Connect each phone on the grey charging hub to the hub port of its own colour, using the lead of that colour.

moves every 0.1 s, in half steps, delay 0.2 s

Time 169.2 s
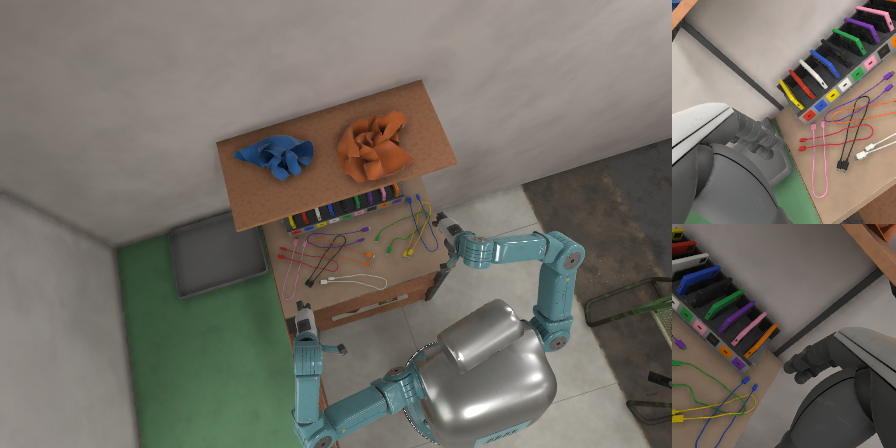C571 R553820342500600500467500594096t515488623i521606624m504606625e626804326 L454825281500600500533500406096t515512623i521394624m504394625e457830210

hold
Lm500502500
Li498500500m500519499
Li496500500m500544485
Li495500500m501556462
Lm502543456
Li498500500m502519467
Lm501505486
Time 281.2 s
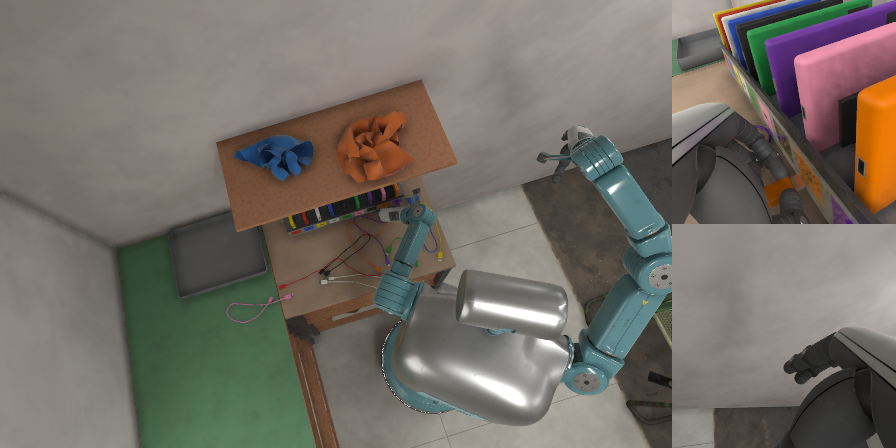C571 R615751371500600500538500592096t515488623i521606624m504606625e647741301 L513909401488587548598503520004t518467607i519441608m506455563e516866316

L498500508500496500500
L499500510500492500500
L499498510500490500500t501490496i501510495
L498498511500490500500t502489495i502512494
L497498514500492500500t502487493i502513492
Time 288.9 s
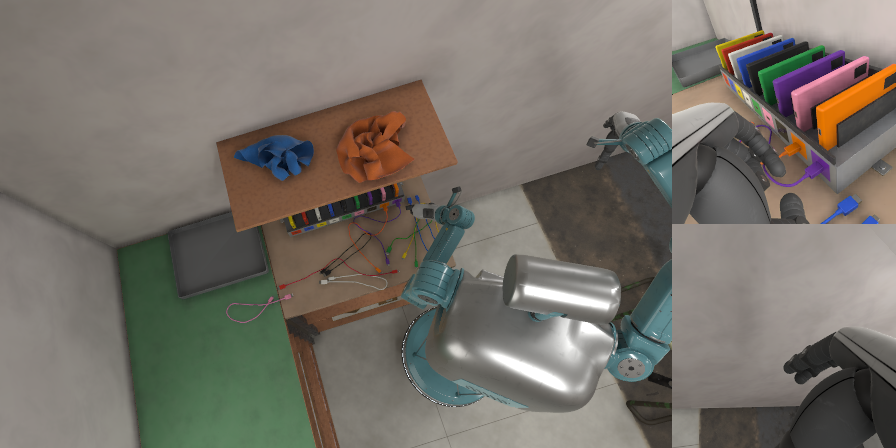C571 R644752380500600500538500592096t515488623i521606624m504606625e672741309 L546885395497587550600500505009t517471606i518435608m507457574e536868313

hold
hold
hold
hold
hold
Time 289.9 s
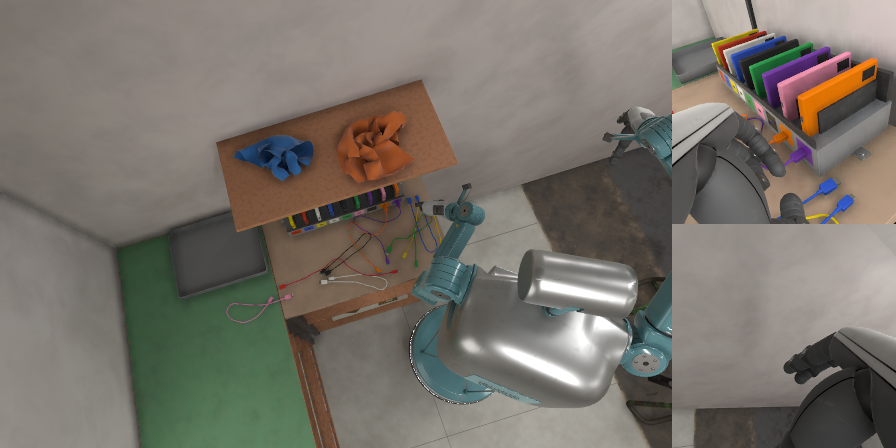C571 R650751382500600500538500592096t515488623i521606624m504606625e681741312 L552885397497587550600500506009t517471606i518435608m507457574e545868315

L457508476497466499500t501496498i501504498m500500499
L431514462499474498500t500497500i500503500m500499501
L417518452497482499500t500498499i500503499m500499500e457504457
L409518448497482499500t500500501i500501501m500500501e452500453
L408518449497480499500i500501500e460498455
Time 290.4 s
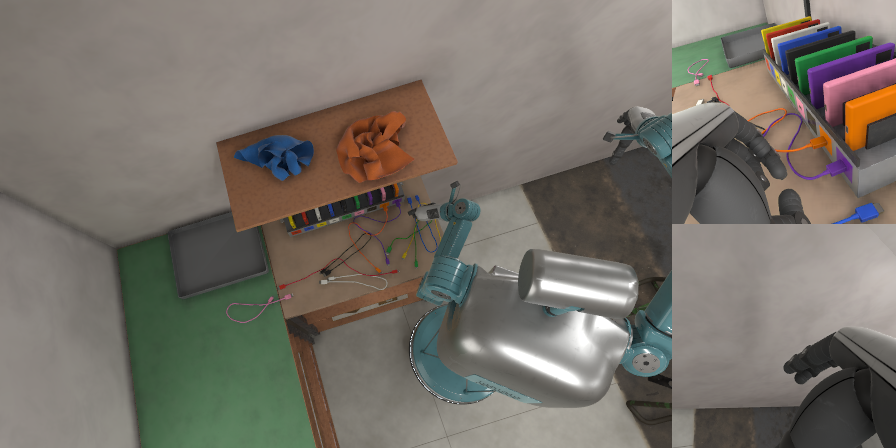C571 R650751382500600500538500592096t515488623i521606624m504606625e681741312 L539888390484588545594500533004t518467606i518439607m507456574e545869312

L408518449497476499500t501496498i501505498m500500498e468496456
L408518449497472499500t500499500i500501500m499500500e473496463
L409518450497470499500i500499501e477494470
L411520449497466499500e483496475
L414518451497462499500m500500501e489498488
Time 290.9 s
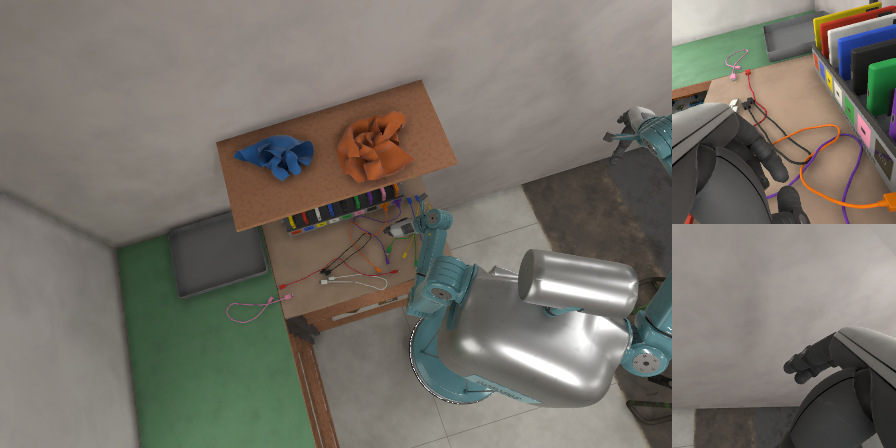C571 R650751382500600500538500592096t515488623i521606624m504606625e681741312 L515893376476589539585500553001t518466605i518441607m506457574e537868301

L422516456499456498500e498500504
L436512466499446498500e527506533
L449510474500438500500e560510561
L458510477498434501500e572506582
L458508477497432499500e562498593
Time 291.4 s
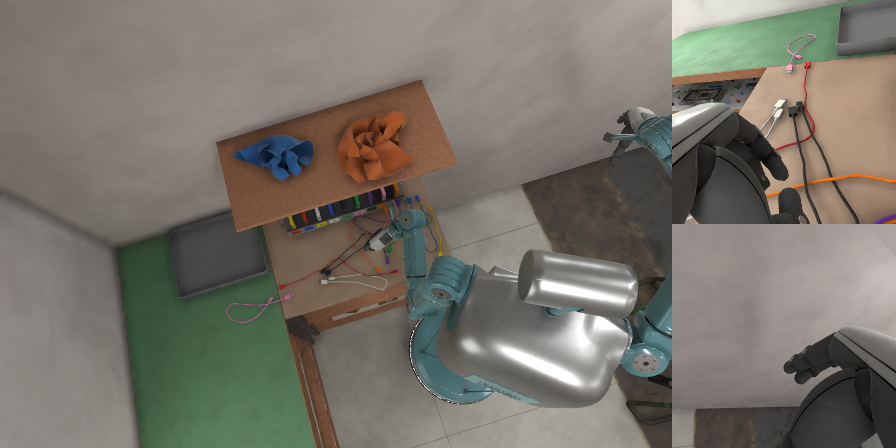C571 R650751382500600500538500592096t515488623i521606624m504606625e681741312 L496896366465590527559499581003t518466606i518440608m506457574e537868302

L458508477499432498500e542488599
L459512479500432500500e522482601
L462520482500432500500e500476597
L467528486499434498500e483472589
L474530491499446498500e480472574
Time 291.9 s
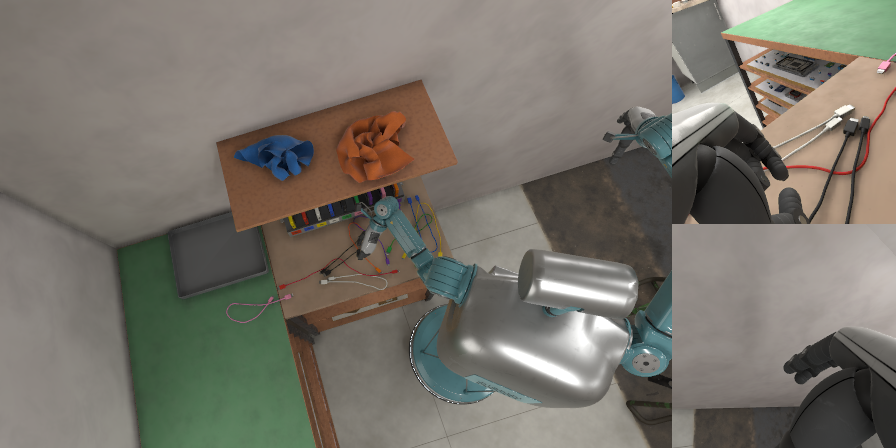C571 R650751382500600500538500592096t515488623i521606624m504606625e681741312 L485899359457590501502499600003t518466606i518440608m506457574e550867325

L484526494500462500500e485474556
L493516497500480500500
hold
hold
hold
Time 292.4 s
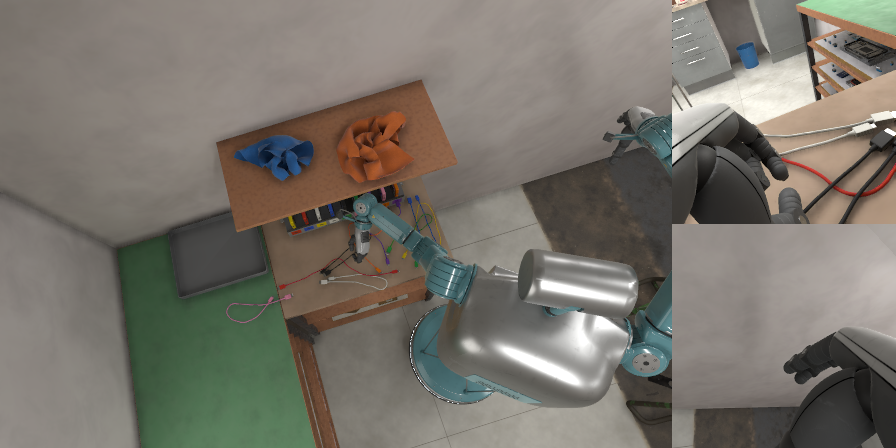C571 R650751382500600500538500592096t515488623i521606624m504606625e681741312 L481905356461591485466500594003t518466606i518440608m506457574e546860342

L494510499500498500500
L488522496e495496511
L482530495500496500500e493492519
L481534496e492488520
L483530497500498500500e490490514
L488524496e491494508
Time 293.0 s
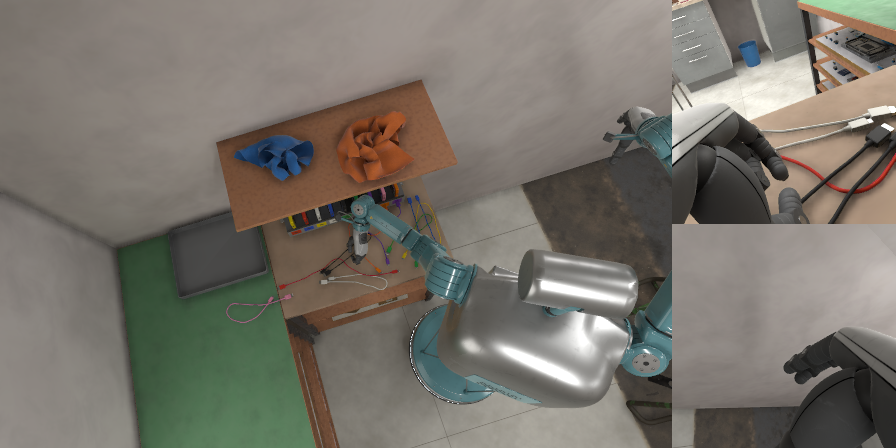C571 R650751382500600500538500592096t515488623i521606624m504606625e681741312 L478909356461591485464500593003t518466606i518440608m506457574e545859344

L492518496e493498504
L494514499t500498500i500503500
L497508499t500495500i501505500
L497504499
Li501505500
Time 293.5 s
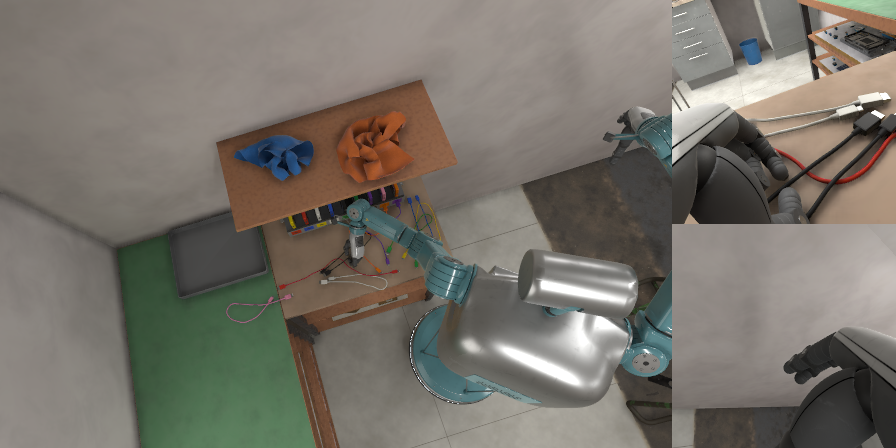C571 R650751382500600500538500592096t515488623i521606624m504606625e681741312 L475916355461591484464500593001t518466606i518441608m506457574e542858347

L500502500i500505499
Li500505499
Lt500498500i500505499
Lt500496500i501505499
Li501505498
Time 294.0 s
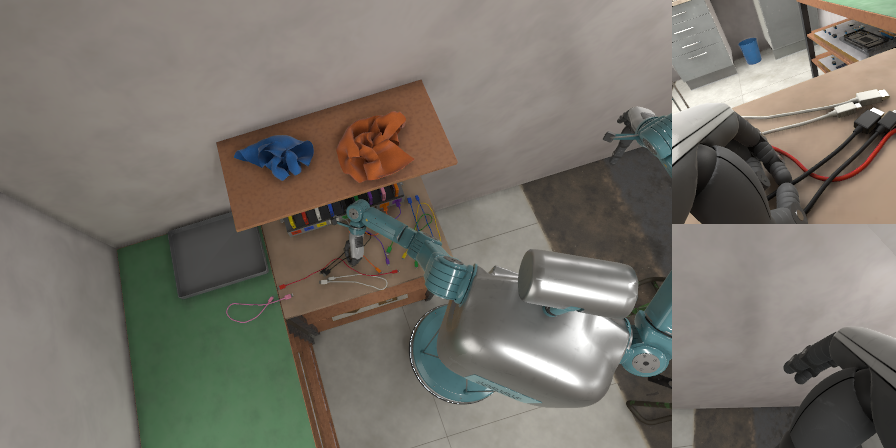C571 R650751382500600500538500592096t515488623i521606624m504606625e681741312 L475916355461591485464500593000t518462606i519447608m506457574e542858347

L500502500t500499500i500502499
Lt500497498i500504497m500500499
Lt500495497i501506496m500500497
L501494502500502500500t501493496i502507495
L501484502501508502500m500500497
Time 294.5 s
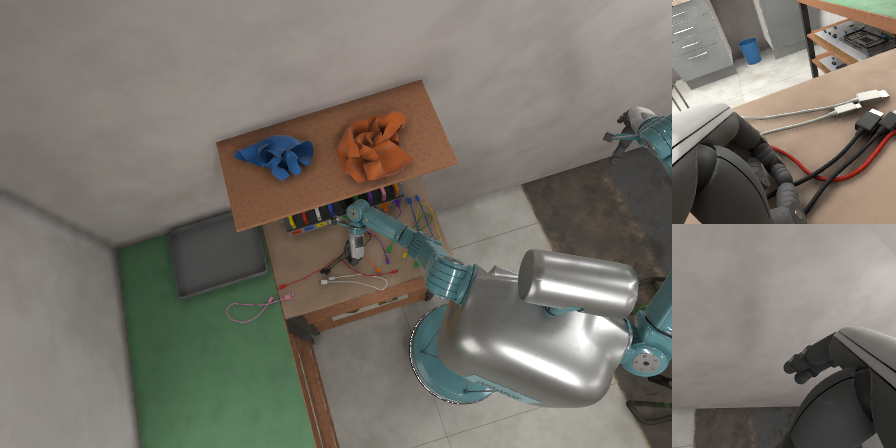C571 R650751382500600500538500592096t515488623i521606624m504606625e681741312 L475916355461591485464500593000t518461607i519448609m506457574e542858347

L500466507501526504500t500496498i500505497m500500497
L502452513499544506500m500500497
L504454521497558507500m500500497
L506472530498564508500t501495498i501506497m500500497e542524441
L506502537499564510500t501494497i501506496m500500497e515530422
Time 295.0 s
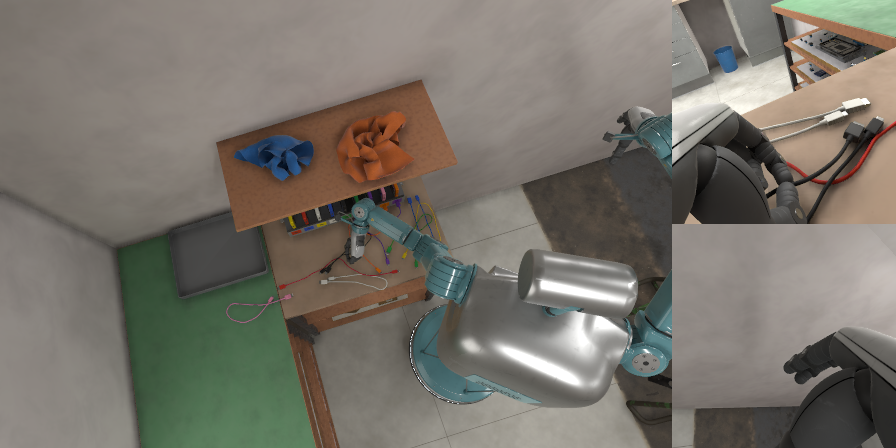C571 R650751382500600500538500592096t515488623i521606624m504606625e681741312 L475910357457590492480499598000t517461606i519448608m506457569e548860343

L508526540501560509500t501493496i502507495m500500497e487530412
L507538532501544504500t501492496i502508495m500500497e474522429
L504538517501524502500t501491495i501509494m500499498e479510458
L500532507501510502500m500499498
L499522503t500493496i500508495
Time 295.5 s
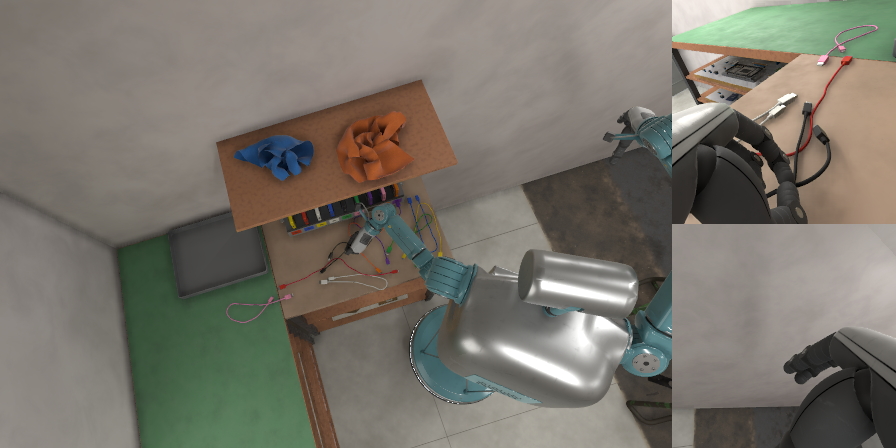C571 R650751382500600500538500592096t515488623i521606624m504606625e681741312 L477910366453587516532500595000t519461606i522449608m506457565e551867325

L500512500t500495497i499505496m500500501
L499502498t499501499i498498498m500501506
L503492498t499506500i497491499m500500506
L509482496t500507501i498490500m500500506e501504487
L517470493t500507501i498491501m500500502e497506478
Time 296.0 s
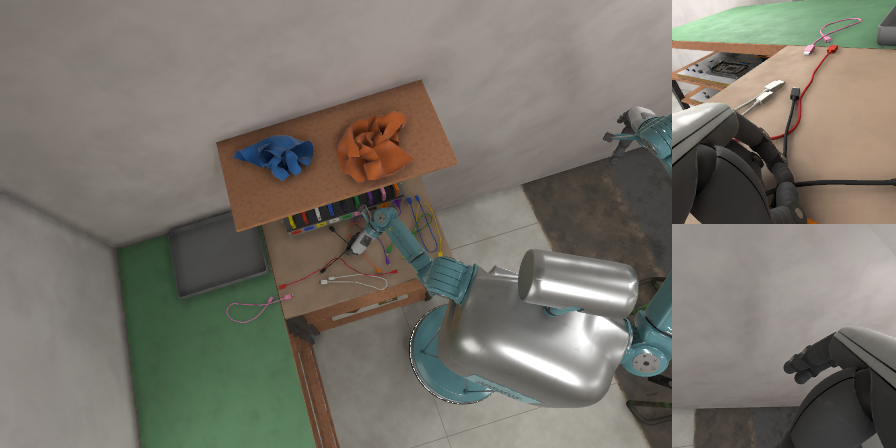C571 R650751382500600500538500592096t515488623i521606624m504606625e681741312 L477915367453586518536500593000t518461606i520448608m506456565e550867323

L520464491t500503500i499496500m500500502e492504474
L519464492i500499500m500500502e492502477
L516472494e493502483
L509484496m500500502e496502491
L504494499m500500502
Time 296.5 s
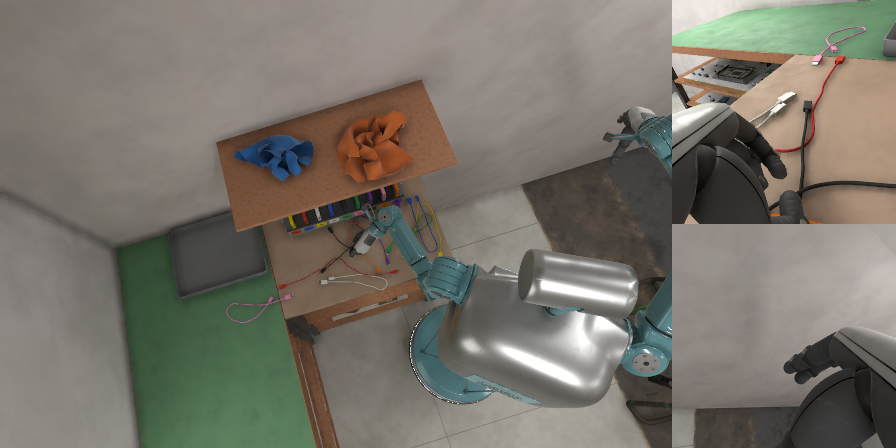C571 R650751382500600500538500592096t515488623i521606624m504606625e681741312 L481907365453586518536500593006t517468606i518438608m506456571e549868317

Lm500500502
hold
hold
L486500507500514500500t500502500i500498500
L470498516500532500500
L449498525500550500500
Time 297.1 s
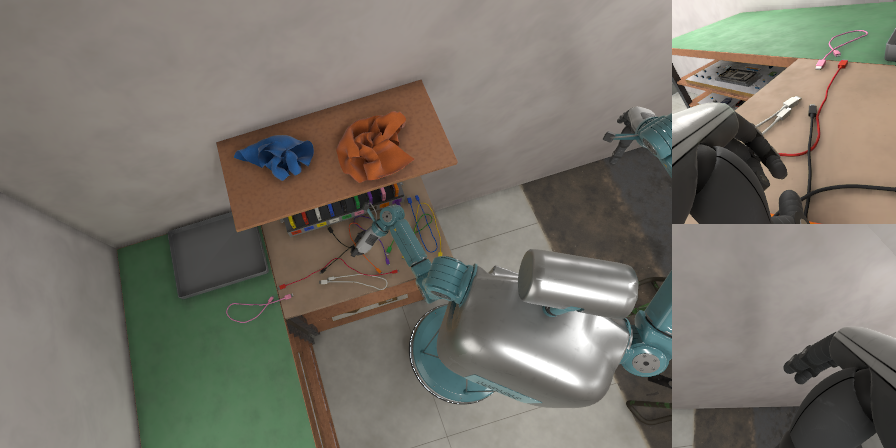C571 R650751382500600500538500592096t515488623i521606624m504606625e681741312 L482906365453586518536500593006t517468606i518438608m506456574e548868317

L437498532500562500500e438498450
L432496536500566500500e403488435
L434496535500566500500e383474429
L444498528500556500500e402470443
L458498521502542499500e435474464
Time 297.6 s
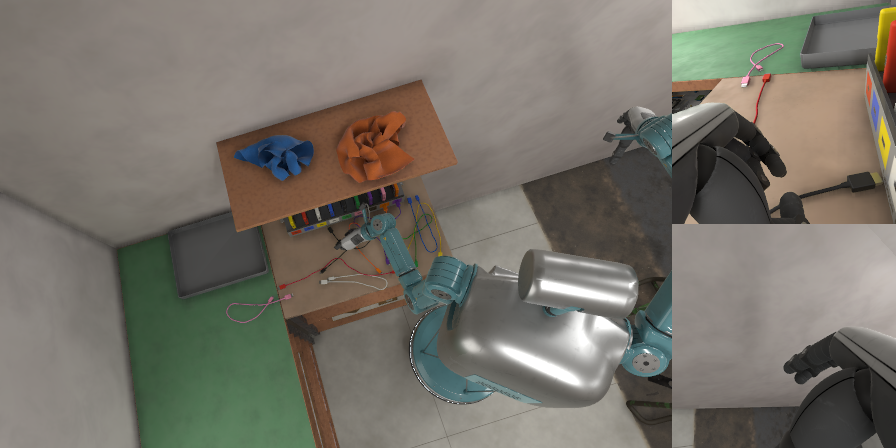C571 R650751382500600500538500592096t515488623i521606624m504606625e681741312 L469905372465587536572500569008t517470606i518436608m506456574e535868306

L479498512502524499500
hold
hold
hold
hold
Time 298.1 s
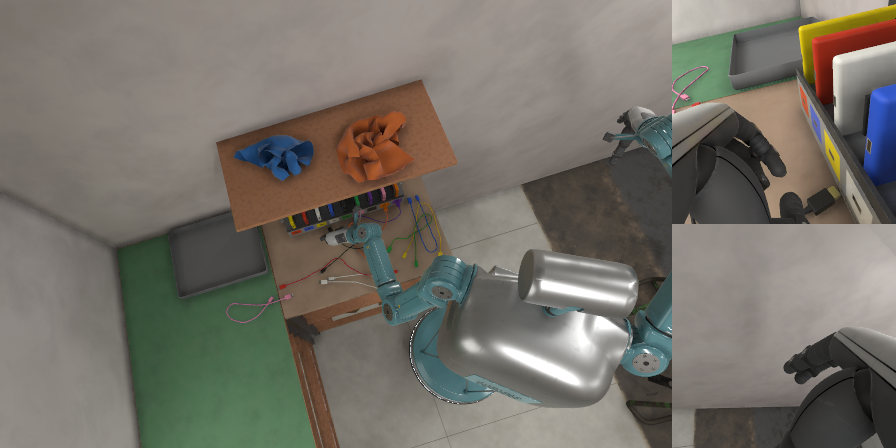C571 R650751382500600500538500592096t515488623i521606624m504606625e681741312 L461905377478587545590500543009t517470606i518436608m506456574e520863298

hold
L496514508
L493526514
L490534521
L487538523
L487534521
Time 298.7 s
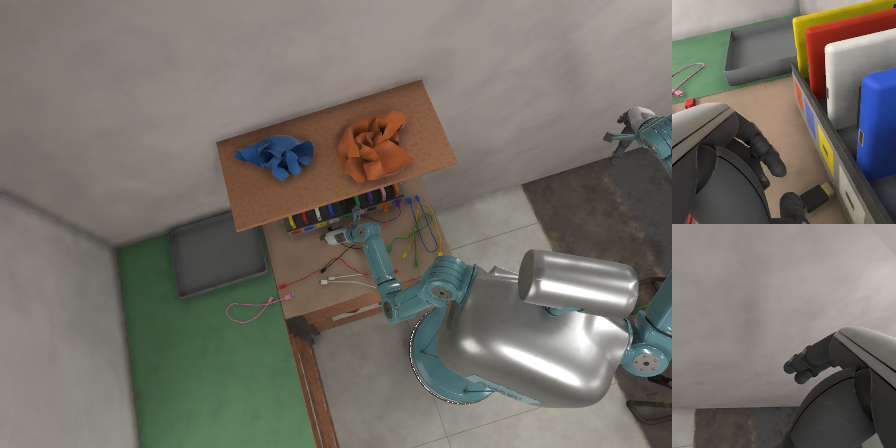C571 R650751382500600500538500592096t515488623i521606624m504606625e681741312 L460910380478587545590500543009t517470606i518436608m506456574e520863301

L493528514
L495520511
L497514509t500498500i500503500
L499508506t500495500i500505500
L500506500
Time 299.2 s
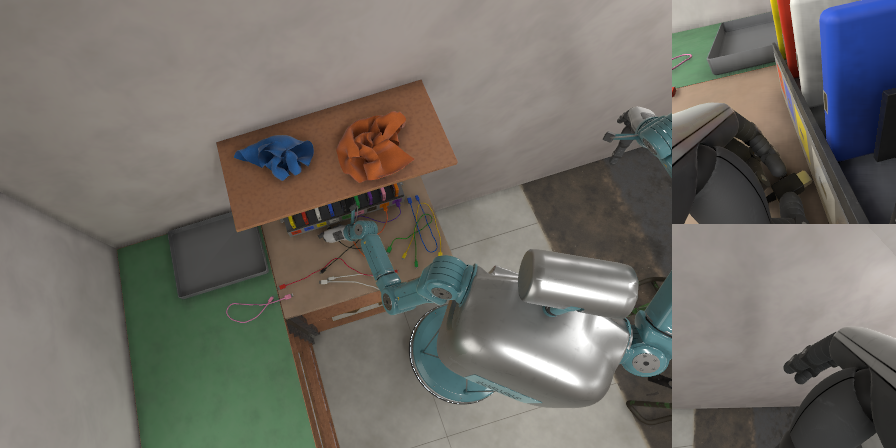C571 R650751382500600500538500592096t515488623i521606624m504606625e681741312 L458916384478586545590500543008t517470606i518436608m506456574e520863306

L499508498i500505500
Lt500501499i500502499
Lt500498498i501504498m500500498
Lt500494496i501506496m500500497
Lt500493497i501506497m500500497
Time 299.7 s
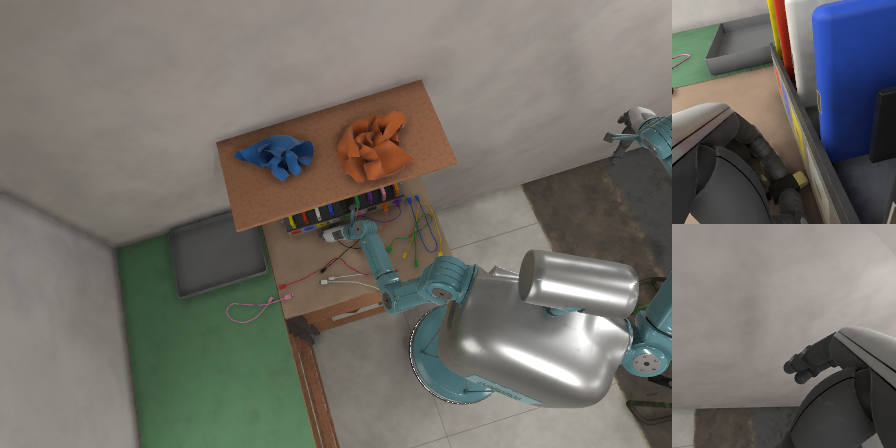C571 R650751382500600500538500592096t515488623i521606624m504606625e681741312 L457916384478586546590500543004t518468606i518440607m506456574e519863307

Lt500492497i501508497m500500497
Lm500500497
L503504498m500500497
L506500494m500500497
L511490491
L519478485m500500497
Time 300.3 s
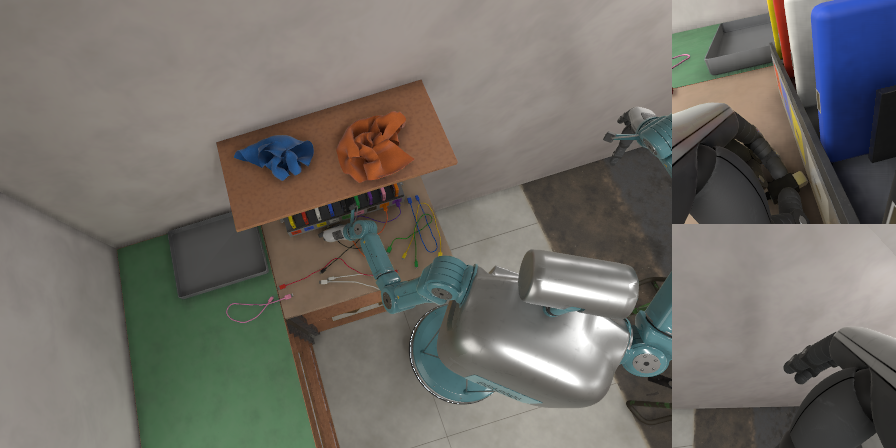C571 R650751382500600500538500592096t515488623i521606624m504606625e681741312 L457916384478586545590500543003t518467606i518440608m506456568e520863307

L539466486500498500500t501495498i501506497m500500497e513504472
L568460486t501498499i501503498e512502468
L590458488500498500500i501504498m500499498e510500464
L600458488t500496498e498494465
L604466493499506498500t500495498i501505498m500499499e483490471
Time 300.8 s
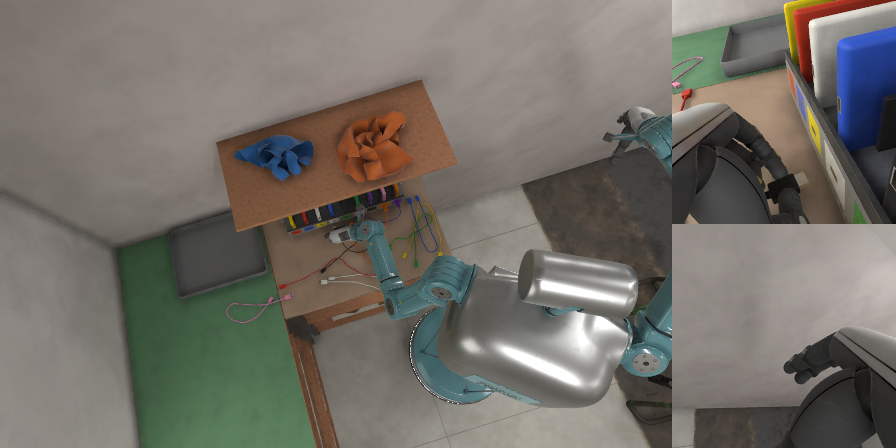C571 R650751382500600500538500592096t515488623i521606624m504606625e681741312 L466910381478587545590500544003t518467606i518440608m507456564e522864301

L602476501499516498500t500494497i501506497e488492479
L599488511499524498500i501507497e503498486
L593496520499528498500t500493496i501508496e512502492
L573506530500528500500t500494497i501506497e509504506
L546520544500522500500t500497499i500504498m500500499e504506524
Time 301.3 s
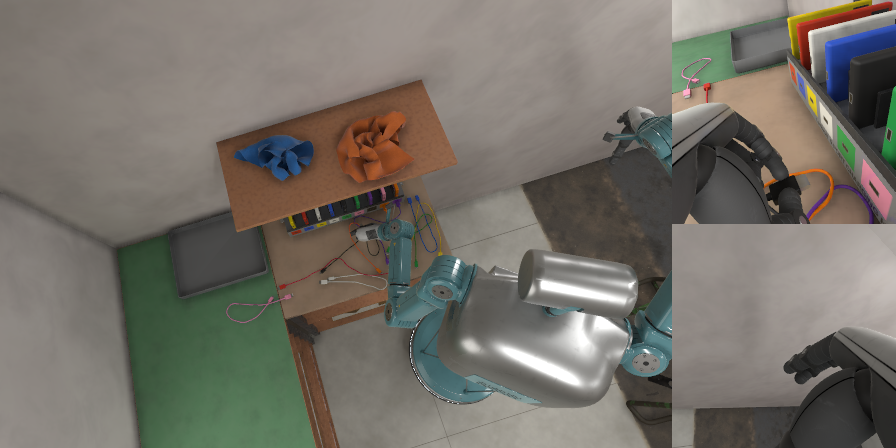C571 R650751382500600500538500592096t515488623i521606624m504606625e681741312 L492902380482587547593500536004t518467606i519441608m506455563e521863294

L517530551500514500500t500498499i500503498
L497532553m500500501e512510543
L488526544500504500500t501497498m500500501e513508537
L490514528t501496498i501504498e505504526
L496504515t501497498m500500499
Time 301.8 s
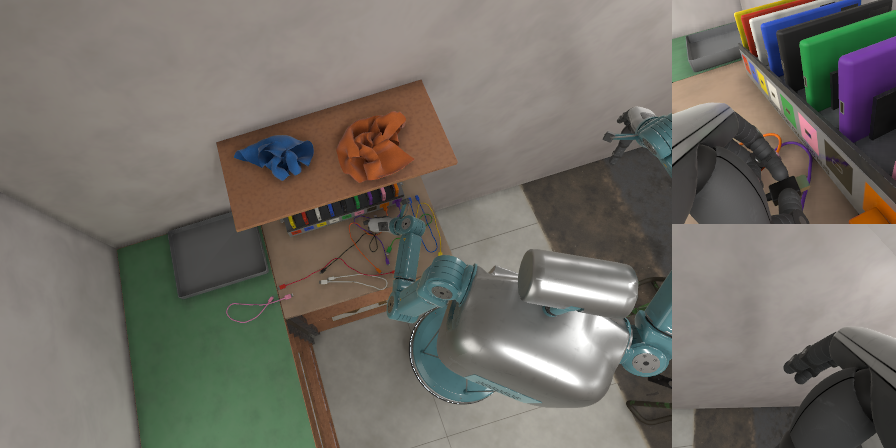C571 R650751382500600500538500592096t515488623i521606624m504606625e681741312 L503907392490587549598500520004t518467606i518440608m506455562e524864301

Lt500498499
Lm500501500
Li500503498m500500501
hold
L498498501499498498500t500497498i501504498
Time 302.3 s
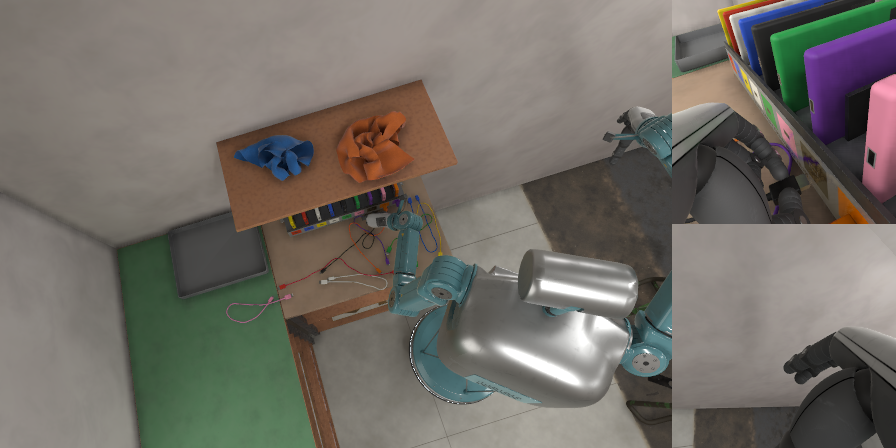C571 R650751382500600500538500592096t515488623i521606624m504606625e681741312 L501909396490587549598500519004t518467606i518440608m506455563e524865304

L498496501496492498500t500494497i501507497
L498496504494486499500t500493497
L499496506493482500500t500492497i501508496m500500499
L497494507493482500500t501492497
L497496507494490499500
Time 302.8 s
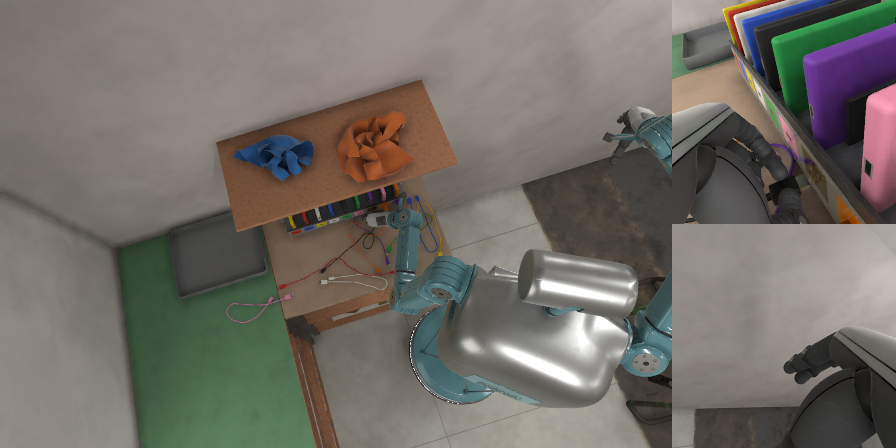C571 R650751382500600500538500592096t515488623i521606624m504606625e681741312 L501909396489588546597500524003t518467606i518440608m506455564e526865307

L498500504497496499500
L498500504
L499500506
L498498508500498500500
L498498511
